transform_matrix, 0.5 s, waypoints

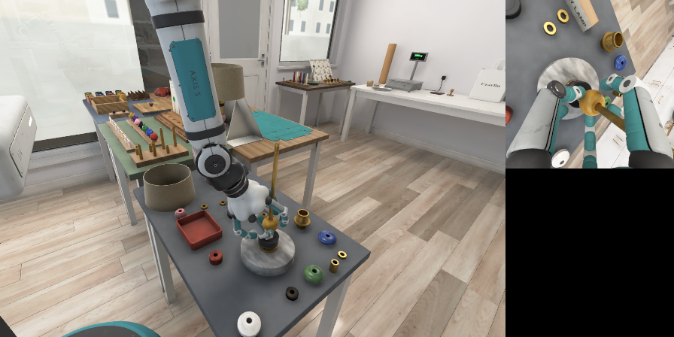R 577 -149 111, 52 -15 -84, -2 -99 17, 43, tips 0 -25 146, 37 -12 147, 23 31 147, -14 21 146, -44 -14 146. Base. Camera 257 -503 528, 52 71 -48, 81 -58 4
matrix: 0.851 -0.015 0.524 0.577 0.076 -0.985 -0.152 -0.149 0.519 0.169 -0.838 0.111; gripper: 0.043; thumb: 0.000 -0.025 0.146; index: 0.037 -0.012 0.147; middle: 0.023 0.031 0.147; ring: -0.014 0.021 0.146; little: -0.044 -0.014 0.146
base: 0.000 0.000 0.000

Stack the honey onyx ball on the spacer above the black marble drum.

matrix: 0.851 -0.015 0.525 0.576 0.076 -0.985 -0.152 -0.149 0.519 0.169 -0.838 0.100; gripper: 0.029; thumb: 0.000 -0.021 0.145; middle: 0.023 0.032 0.147; ring: -0.012 0.017 0.144
